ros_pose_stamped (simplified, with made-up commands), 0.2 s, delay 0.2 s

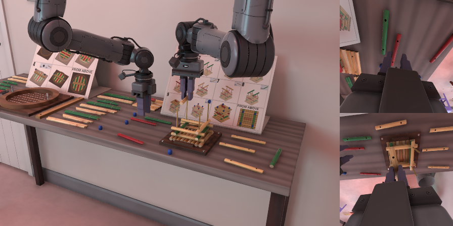R 290 2 160, 0 -1 -100, 10 -99 1, 12. L 328 199 53, -1 0 -100, -100 1 1, 28. Base. Camera -629 -400 501, 83 42 -38, 46 -89 1
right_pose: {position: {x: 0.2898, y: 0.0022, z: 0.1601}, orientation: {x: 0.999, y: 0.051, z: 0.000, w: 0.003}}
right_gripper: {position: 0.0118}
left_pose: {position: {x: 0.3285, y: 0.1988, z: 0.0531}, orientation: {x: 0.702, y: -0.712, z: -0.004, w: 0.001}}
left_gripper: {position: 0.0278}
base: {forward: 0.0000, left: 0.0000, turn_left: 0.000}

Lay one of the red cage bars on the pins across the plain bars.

right_pose: {position: {x: 0.2864, y: 0.0174, z: 0.1551}, orientation: {x: 1.000, y: 0.008, z: 0.000, w: 0.002}}
right_gripper: {position: 0.0000}
left_pose: {position: {x: 0.3323, y: 0.2043, z: 0.0319}, orientation: {x: 0.688, y: -0.726, z: -0.001, w: 0.001}}
base: {forward: -0.0001, left: 0.0000, turn_left: 0.000}
